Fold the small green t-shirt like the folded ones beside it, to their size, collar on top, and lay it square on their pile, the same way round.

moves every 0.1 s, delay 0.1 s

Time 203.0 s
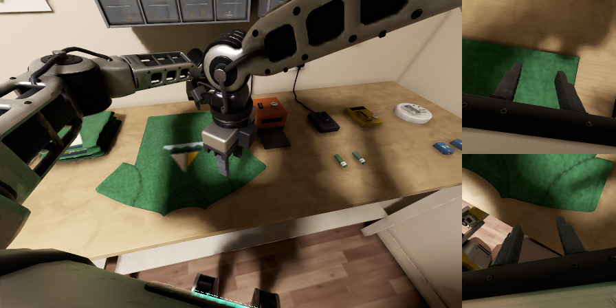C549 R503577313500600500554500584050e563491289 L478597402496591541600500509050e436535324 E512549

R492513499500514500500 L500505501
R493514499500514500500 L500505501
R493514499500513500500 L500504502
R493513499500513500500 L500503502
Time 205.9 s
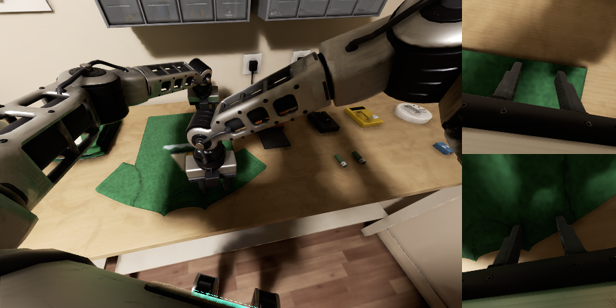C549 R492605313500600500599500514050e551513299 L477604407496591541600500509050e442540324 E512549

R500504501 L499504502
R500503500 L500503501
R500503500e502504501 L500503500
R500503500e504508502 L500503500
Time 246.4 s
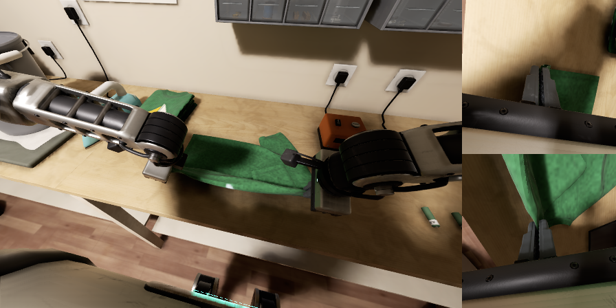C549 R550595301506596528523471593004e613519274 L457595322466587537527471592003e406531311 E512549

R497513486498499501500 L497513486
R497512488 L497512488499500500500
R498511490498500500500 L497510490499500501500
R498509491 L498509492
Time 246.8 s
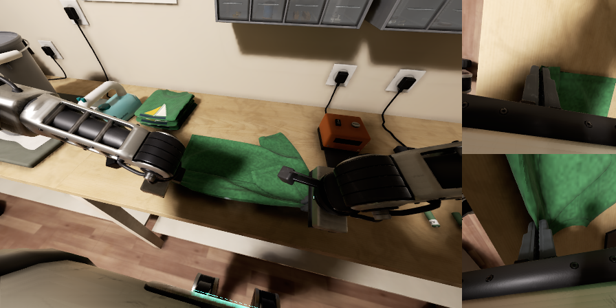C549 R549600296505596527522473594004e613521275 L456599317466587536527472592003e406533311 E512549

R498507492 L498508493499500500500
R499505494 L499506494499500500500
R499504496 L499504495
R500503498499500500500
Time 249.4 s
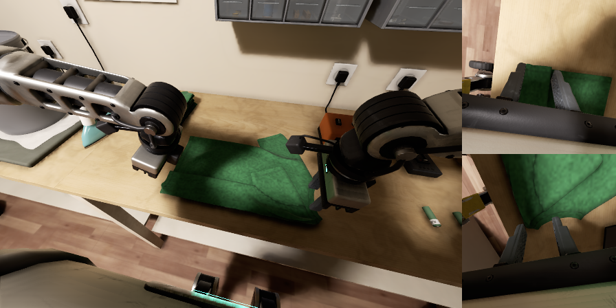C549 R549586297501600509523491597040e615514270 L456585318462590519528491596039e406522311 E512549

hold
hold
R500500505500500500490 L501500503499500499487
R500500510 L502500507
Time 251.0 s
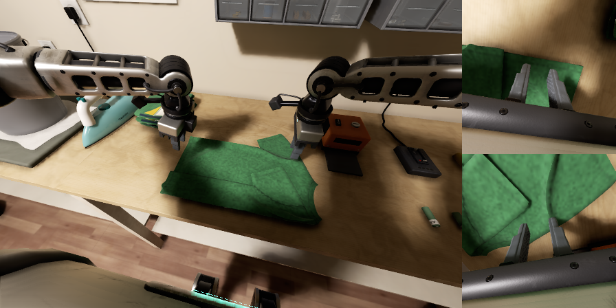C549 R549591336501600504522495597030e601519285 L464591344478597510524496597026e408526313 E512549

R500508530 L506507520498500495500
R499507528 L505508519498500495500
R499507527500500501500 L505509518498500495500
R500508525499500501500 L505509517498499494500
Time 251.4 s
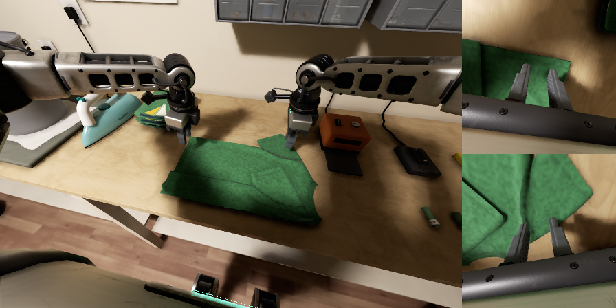C549 R549594348501600503523497597030e593523291 L466594353486599506524497597026e411528315 E512549

R500509524 L505508516498499494500
R500509522 L504509514498500495500
R500508518499499500500 L503508512498500496500
R500507514 L502507510498499496500
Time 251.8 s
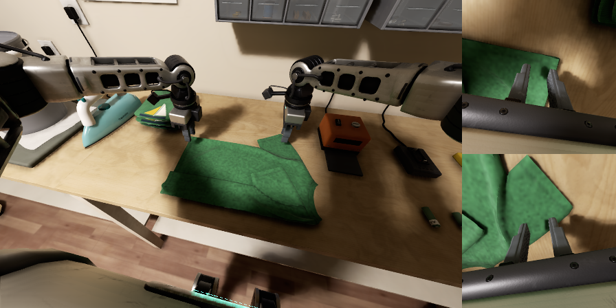C549 R549598359500600501522499598030e582529296 L468598360494600502523500597026e414532316 E512549

R499506511 L502506507499499496500
R499505508 L502506505499500497500
R500504505500500500500 L501505503499500498500
R501503503 L500503502
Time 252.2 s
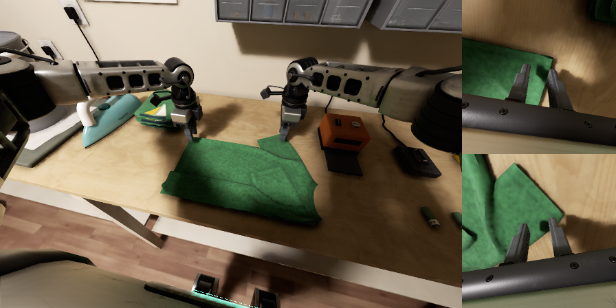C549 R549600363500600501522499598030e578532298 L469601362499600500522500598026e415533317 E512549

L500501501500500499500
hold
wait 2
R500501501
R499502501 L499501500
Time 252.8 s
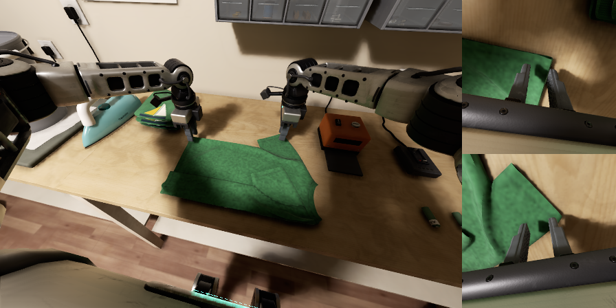C549 R549601363500600501522499598030e577532298 L469601363500600500522500598026e415534317 E512549

R499504501 L499504500
R499505501 L499506499
R500507501 L499506499
R500508501 L499507499
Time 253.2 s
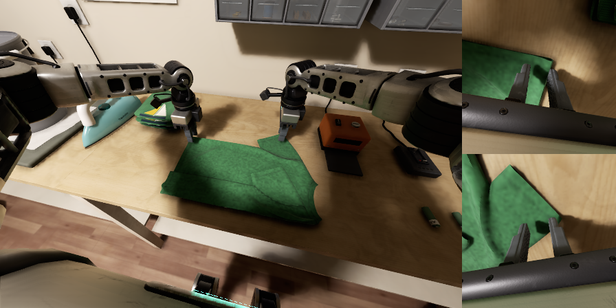C549 R549602364500600501522499598030e576533298 L469603362500600500522500598026e415534317 E512549

R500508500499501500500 L499508500e499499499
R499508500 L499508500
R499507500 L500506500501500500500
R500505501 L500505500
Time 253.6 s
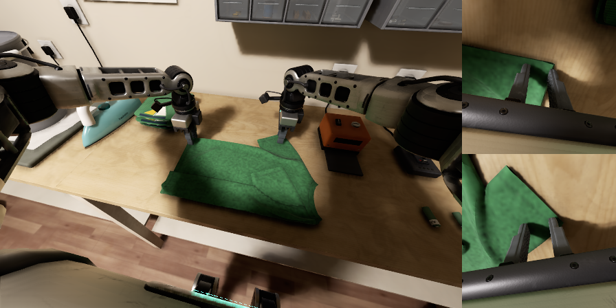C549 R548606364500600500523500597030e574535299 L469606362500600500522500598026e415534317 E512549

hold
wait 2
R500501500 L500501500
R500502500 L500502500
L500503500
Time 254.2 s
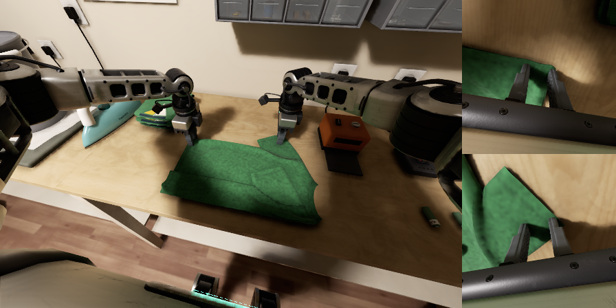C549 R548607364500600500522500597030e574536299 L469607362500600500522500598026e415535317 E512549

R500502500 L500504500
R500503500
hold
R500503500
hold
R500504500
hold
R500503500500500500496 L500504500500500500497
R500503499 L500504499
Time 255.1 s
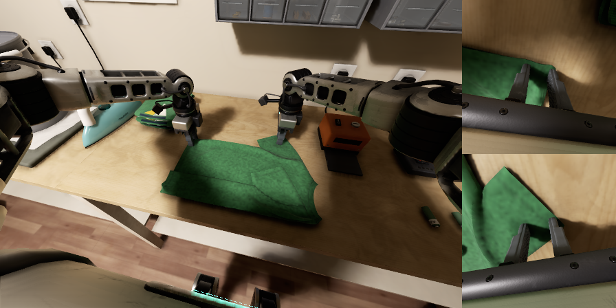C549 R548607364500600500523500597026e574536299 L469607363500600501522499598025e415535317 E512549

hold
R500504499 L499503499
R499504498499500500496 L499503498499500500496
L499504498
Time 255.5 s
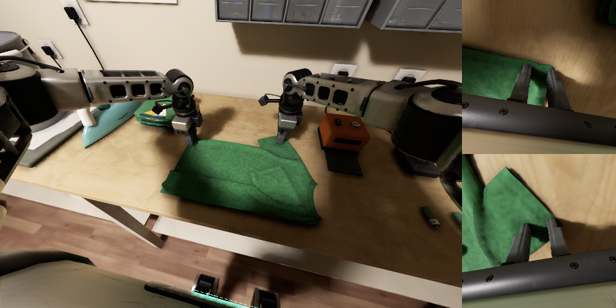C549 R548607364500600501523499597022e574536299 L468607362500600501522499598020e415535317 E512549

R500503498
R499503497499500500497 L499504498
R499504498499500500495 L499504498500500500496
R499504498 L499504498
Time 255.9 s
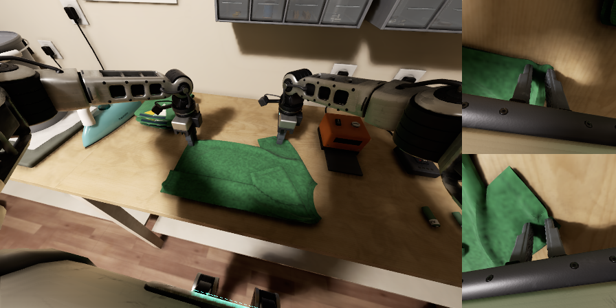C549 R548607364500600500523500597017e575536299 L468607362500600501522499598016e414535317 E512549

L499504498
R500504498
R499504497500500500496 L499503497499500500496
hold
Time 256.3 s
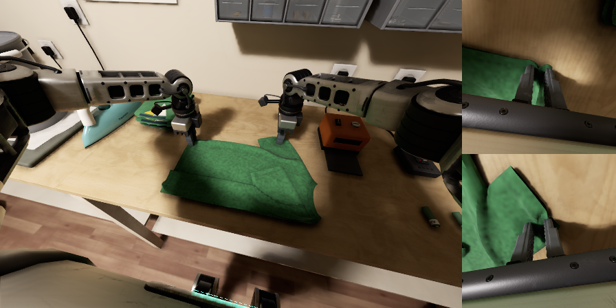C549 R548607363500600501523499597013e576536299 L468607361500600501522499598012e414535316 E512549

R500505498499500500497 L499504498
hold
R499504497499500500497 L499504498499500501497
hold
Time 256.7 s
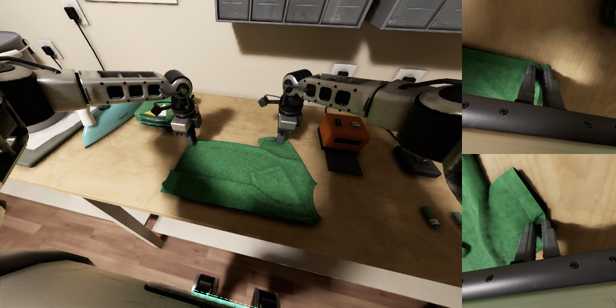C549 R548607363500600500523499597006e576536299 L468607361500600501522499598008e414535316 E512549

R500505498499500500504 L499504498
R500505498
R500504497499500500495 L499504498500500500495
L499504498
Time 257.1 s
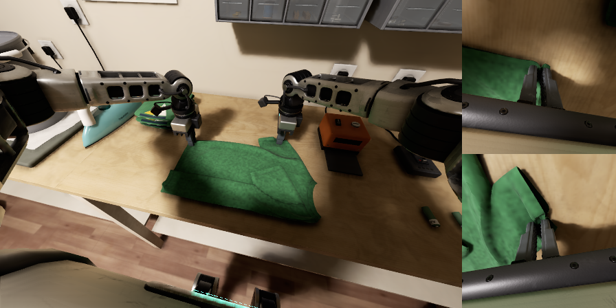C549 R548607362500600500523500597008e577536298 L468607361500600501522499598002e414535316 E512549

R500505498 L499504498
R499505498 L499504498
L499504498
hold
R500505498
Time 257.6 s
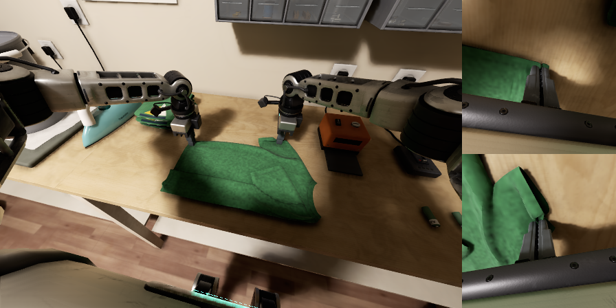C549 R548607362500600500523499597002e577535298 L468607360500600501522499598002e413535316 E512549

hold
hold
L499505499
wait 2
R500501498499499500500 L499503499
R499497498 L499501499498500500500
R499493499501500500500 L499500498499500500500
R499489499502500500500 L499498498
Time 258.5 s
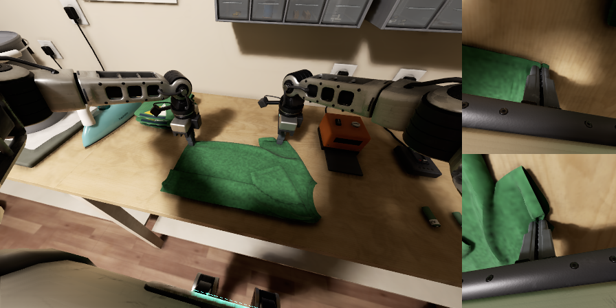C549 R548606361500600500522500598002e578534298 L468607360500600500522500598002e413535316 E512549

R500487498502500500500 L499495499502500500500
R499485497502500500500 L500494499
R498483494502500499500 L500493499503500499500
R498483492503500499500 L500492498503500499500
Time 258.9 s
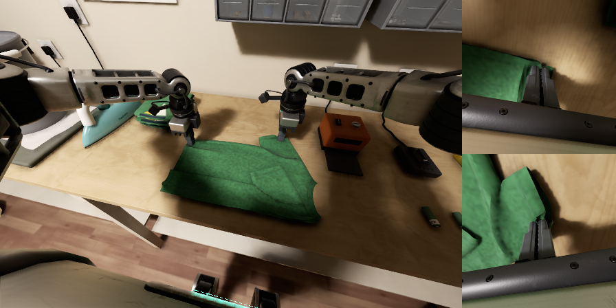C549 R547601360500600503522497598002e581531297 L468605359500600502522498598002e412534315 E512549

R497482489503500499500 L500492496503500499500
R497483487503500500500 L500493495503500500500
R497484485503500500500 L499494495503500500500
R496485483503500499500 L498494495503500499500
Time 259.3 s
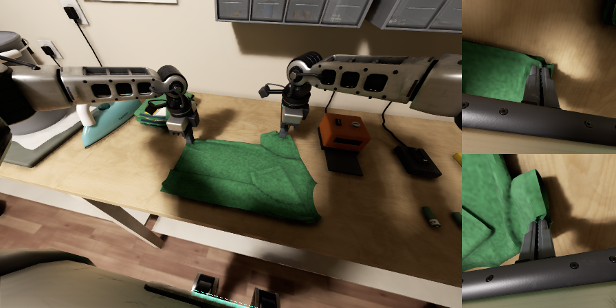C549 R546593355502600508522492597002e589524293 L468602357501600508522492597002e408532313 E512549

R495487481503500499500 L499494494504500499500
R496488480503500499500 L499494494504500499500
R496490479503500499500 L499495493503500499500
R495492478503500500500 L498496493503500499500
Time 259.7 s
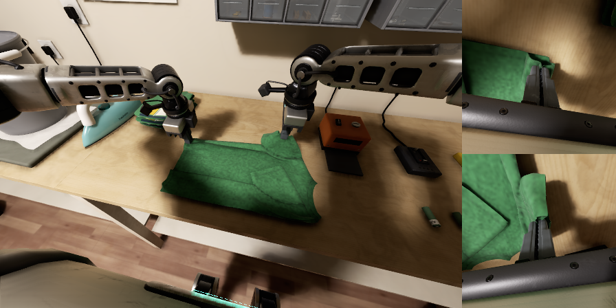C549 R544587347503599513522487597002e593520291 L467599355503599512522487597002e405532311 E512549

R495494477503500500500 L498497492503500499500
R495495477503500499500 L499498492503500500500
R495497476503500499500e506490494 L499498493503500500500
R495500476503500499500 L498499493503500499500
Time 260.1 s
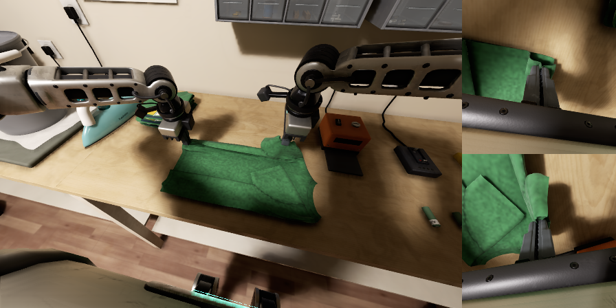C549 R542584336504598519521481596002e598515286 L467598351504598518522482596002e401531308 E512549

R495501477503500499500 L498500492503500499500
R495503477503500499500 L498501492503500499500
R496505478503500500500 L498501493503500499500
R496507479503500500500 L499502493504500499500
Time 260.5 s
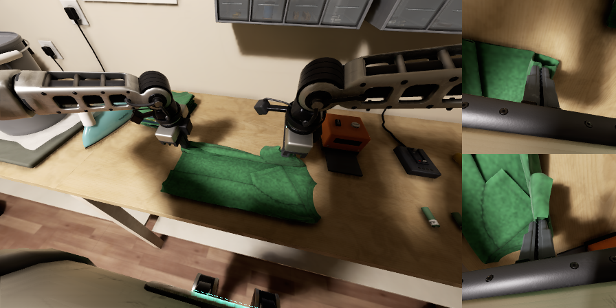C549 R540585327505597523521477595002e600514285 L466598348505597522521478595002e399531306 E512549

R496509481503500499500 L499503494504500500500
R496511483503500499500 L498503494503500500500
R496513484503500499500 L498504495503500499500
R497514485503500499500 L499505496503500499500
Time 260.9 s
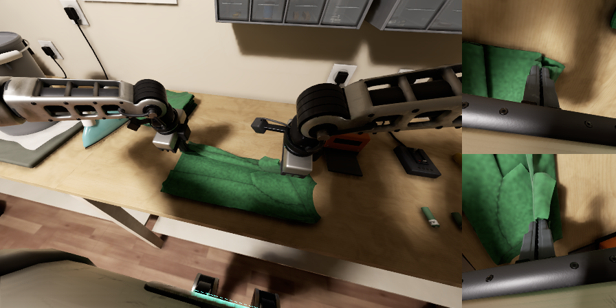C549 R538589318506596528521472594002e601515285 L465599346506596527521472594002e396532303 E512549

R498515488503500499500 L499506496503500499500
R499516491503500500500e497506503 L499506497503500499500
R499516493503500500500 L499506497503500500500
R499514495502500499500 L499506498502500500500
